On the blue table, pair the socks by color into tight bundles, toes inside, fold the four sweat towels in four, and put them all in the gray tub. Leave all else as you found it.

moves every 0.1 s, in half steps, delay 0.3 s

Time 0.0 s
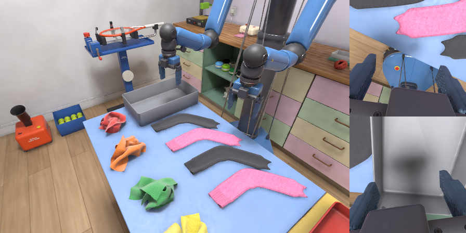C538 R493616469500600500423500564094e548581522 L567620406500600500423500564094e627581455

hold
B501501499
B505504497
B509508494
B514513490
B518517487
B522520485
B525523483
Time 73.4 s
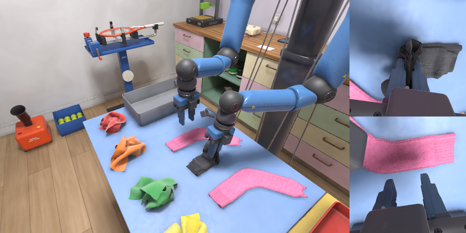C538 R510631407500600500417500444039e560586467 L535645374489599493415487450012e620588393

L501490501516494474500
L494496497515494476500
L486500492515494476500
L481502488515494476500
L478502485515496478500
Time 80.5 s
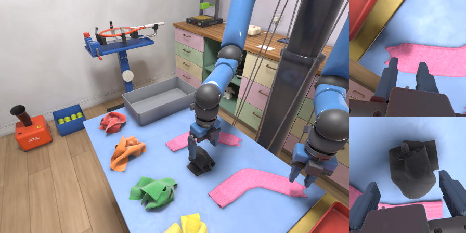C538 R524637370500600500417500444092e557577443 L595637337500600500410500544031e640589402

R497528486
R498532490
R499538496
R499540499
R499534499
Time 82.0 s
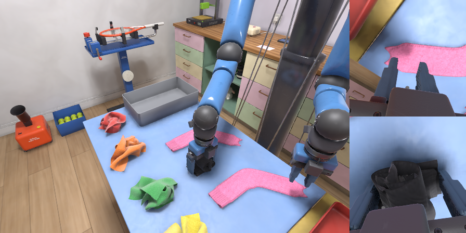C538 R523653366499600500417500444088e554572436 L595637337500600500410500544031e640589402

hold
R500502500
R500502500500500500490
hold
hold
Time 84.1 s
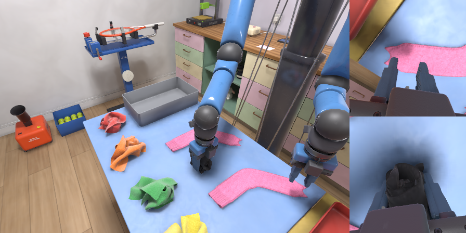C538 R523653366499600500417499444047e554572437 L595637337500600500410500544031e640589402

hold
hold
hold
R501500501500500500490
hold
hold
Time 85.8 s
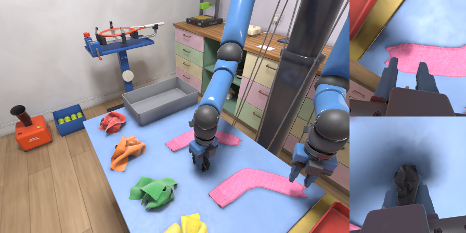C538 R523652366499600500417500444020e554572436 L595637337500600500410500544031e640589402

hold
hold
R499484504
R497468506
R496458507
R496452510
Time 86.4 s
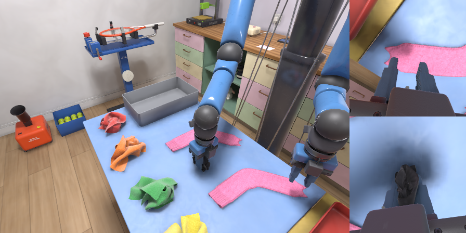C538 R523650367499600500417500444019e555573437 L595637337500600500410500544031e640589402

R495452511
R492456511
R485462522
R477464533
R467464546
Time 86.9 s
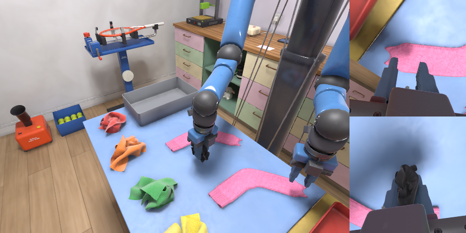C538 R521638369499600500417499444019e555575441 L595637337500600500410500544031e640589402

R459466557
R449466567
R443468573500500500500
R441472579
R438476582
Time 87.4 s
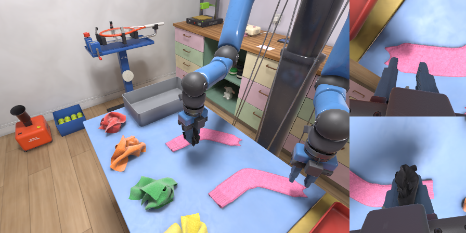C538 R509628385499600500417499444019e553579450 L595637337500600500410500544031e640589402

R439482580
R439486578
R443492573
R446498570
R446500570
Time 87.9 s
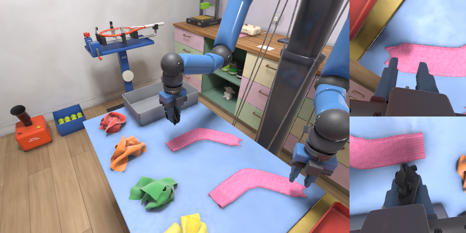C538 R492622407500600500417499444019e550582460 L595637337500600500410500544031e640589402

R445500572
R442500572
R442500572
R443500573
R443500573
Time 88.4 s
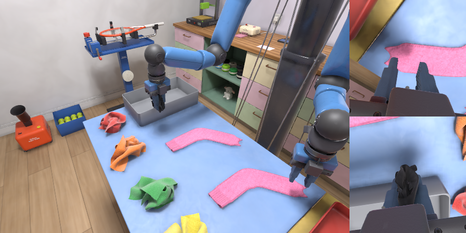C538 R477622427500600500417500444019e545582466 L595637337500600500410500544031e640589402

R445498569
R446498565
R449500562
R452500559
R453506555
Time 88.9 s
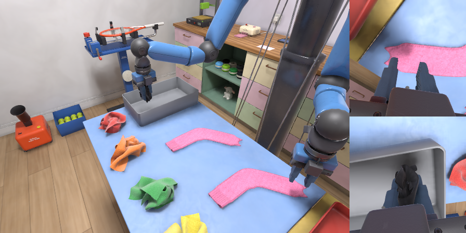C538 R461622446500600500417500444019e536579471 L595637337500600500410500544031e640589402

R454514550
R457528547
R458542543
R471546530
R483546517
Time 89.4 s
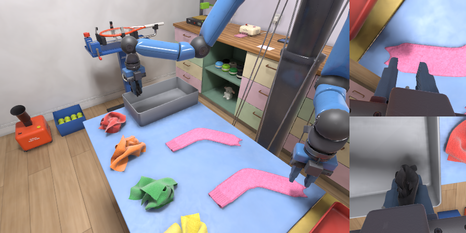C538 R449626459500600500417500444019e527575475 L595637337500600500410500544031e640589402

R492544506
R499540501
R500538500
R500540500
R500538500
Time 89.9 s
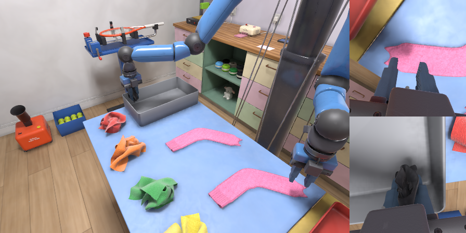C538 R444639464500600500417500444019e523572477 L595637337500600500410500544031e640589402

R500534500
R500528500
R500522500
R500510500
hold
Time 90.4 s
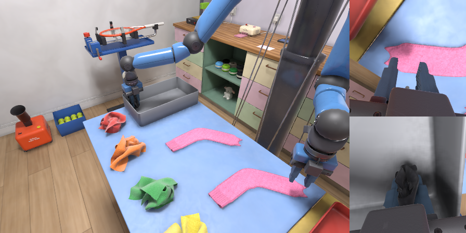C538 R444649464500600500417500444019e521571476 L595637337500600500410500544031e640589402

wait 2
R500500500500500500510
R499500499500500500509
hold
R499498499500500500517
hold
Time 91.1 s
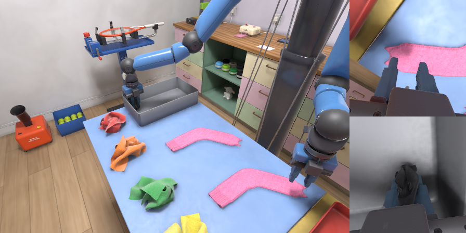C538 R444651464499600500417499444019e521570476 L595637337500600500410500544031e640589402

hold
hold
R500500500500500500507
R500498500
R500496500500500500504
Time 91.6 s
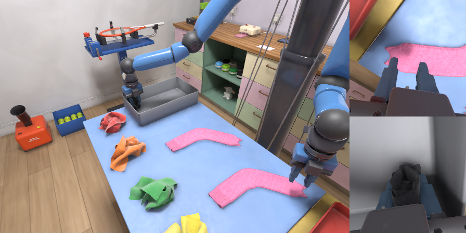C538 R444650464499600500417499444036e520570476 L595637337500600500410500544031e640589402

R500492500
R500484500
R501468501
R503452500
R504446501
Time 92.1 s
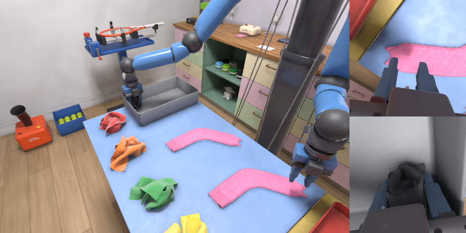C538 R444649464499600500417499444047e521570476 L595637337500600500410500544031e640589402

R504448501
R507450498
R511452494
R514456491
R515462490
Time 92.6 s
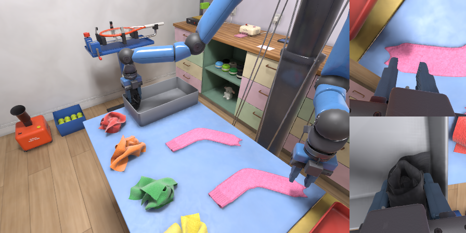C538 R445635464499600500417499444047e524573477 L595637337500600500410500544031e640589402

R518472484
R519480480
R518486478
R515488481
R508494489
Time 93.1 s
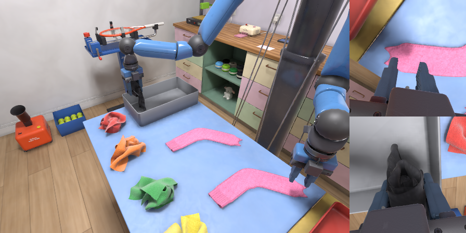C538 R450625460499600500417499444047e528575476 L595637337500600500410500544031e640589402

R504498496
hold
hold
hold
hold
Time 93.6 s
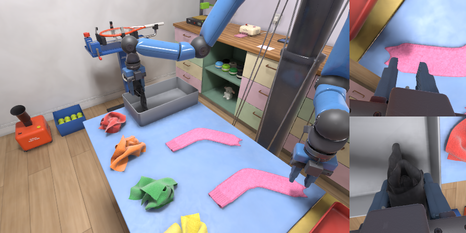C538 R452624457499600500417499444047e529576475 L595637337500600500410500544031e640589402

hold
hold
hold
hold
R499500501500500500494
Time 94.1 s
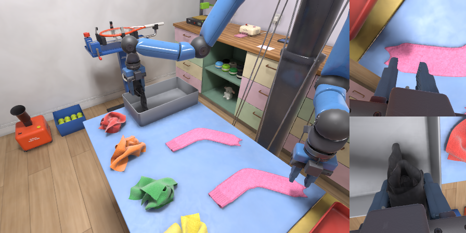C538 R452624457499600500417499444047e529576475 L595637337500600500410500544031e640589402

R499498501500500500490
R497498500500500500490
R496498501500500500490
R494498503500500500490
R492498503500500500490
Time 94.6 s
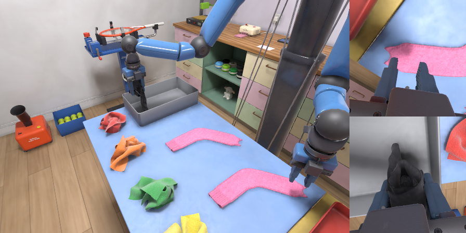C538 R451624457499600500417499444037e529576475 L595637337500600500410500544031e640589402

R480498506500500500490
R469498509500500500490
R463500509500500500490
R462502508
R468508505500500500494
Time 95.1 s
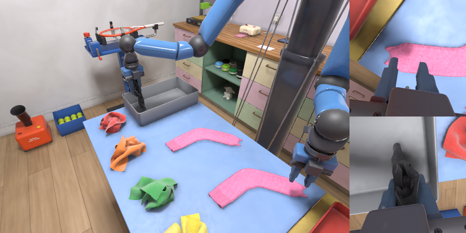C538 R447623459500600500417500444027e525573475 L595637337500600500410500544031e640589402

R479516505
R500522508
R519526515
R527526518
R529526519
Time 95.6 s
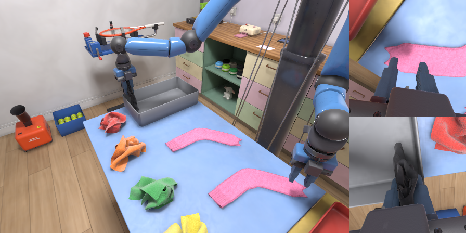C538 R440626460500600500417500444018e519569475 L595637337500600500410500544031e640589402

R529526519
R527526518
R526526516
R526524516
R526522516
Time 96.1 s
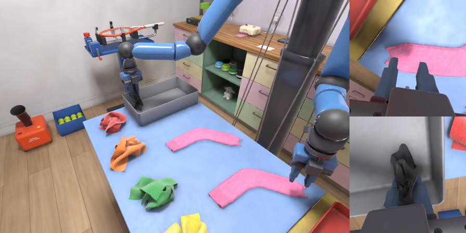C538 R448635466500600500417500444018e527575478 L595637337500600500410500544031e640589402

R526522516
R523520517
R522520515
R519518512
R516514510
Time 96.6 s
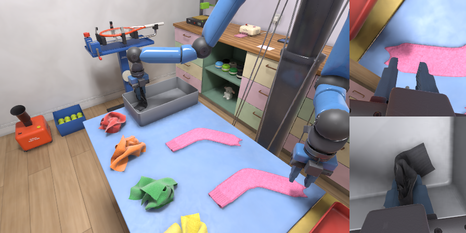C538 R454641470500600500417500444018e534579480 L595637337500600500410500544031e640589402

R509506505
hold
hold
R500500500
hold
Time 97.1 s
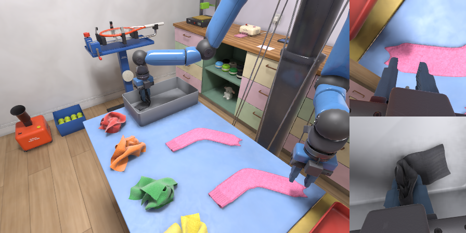C538 R458644473500600500417500444018e537581481 L595637337500600500410500544031e640589402

hold
R499504499504500496500
R497508497507498490500
R494512494510498484500
R491514495514500480508
R490514493515500478500
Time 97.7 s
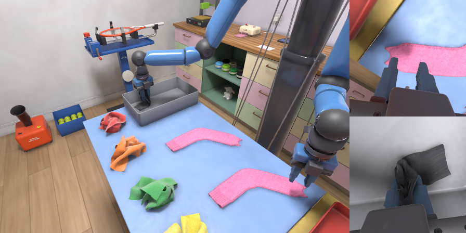C538 R457646472505600504417506444018e534579480 L595637337500600500410500544031e640589402

R490512493514500480511
R493506496510500487500
R497500497503500494513
hold
R500496500500500500517
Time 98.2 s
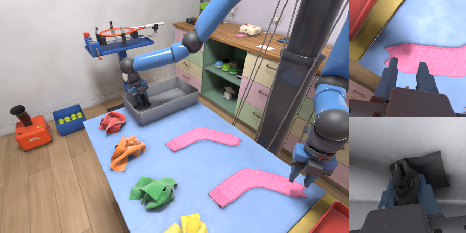C538 R455649471521597515420526446036e518568475 L595637337500600500410500544031e640589402

R499494499
R499496499499500501519
R499496499
R499496499499500501517
R499494499
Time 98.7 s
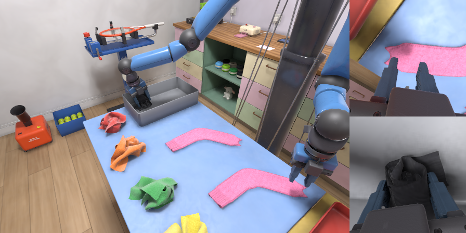C538 R455648470521597514420526446073e518568475 L595637337500600500410500544031e640589402

R500494500500500503503
R499494499499500504500
R497494497497500503500
R496492499497500503500
R499494499497500503500
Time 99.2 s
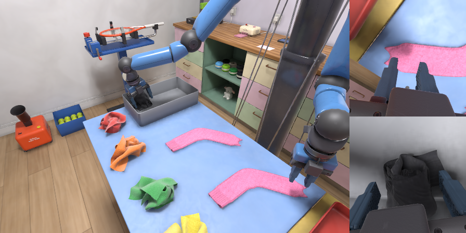C538 R454647470519597513419523445092e519569475 L595637337500600500410500544031e640589402

R500496500
R500498500
hold
hold
R497488497499500504500
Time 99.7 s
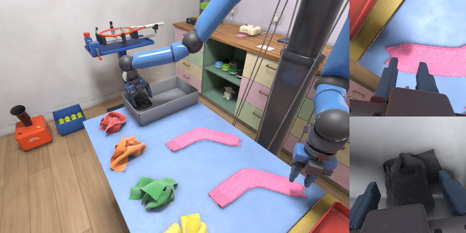C538 R454645470517598512419521445092e520570476 L595637337500600500410500544031e640589402

R493474496495500509500
R493466496493500510500
R493462496493500510500
R493460496493500510500
R496462496493500510500
R498464493495500509500
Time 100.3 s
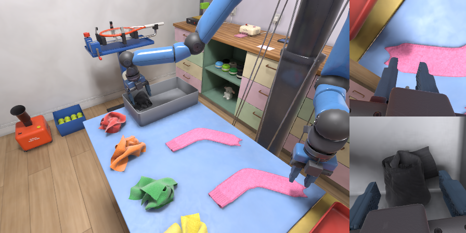C538 R452638468510599507418512444092e525573477 L595637337500600500410500544031e640589402

R505464489496500507500
R511466483497500506500
R515468481496500504500
R514472483496500504500
R510476484
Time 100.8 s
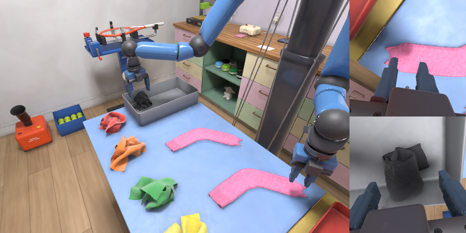C538 R453628466502600502417503444092e530577478 L595637337500600500410500544031e640589402

R507488490499500501500
hold
hold
hold
R514498480499500499495
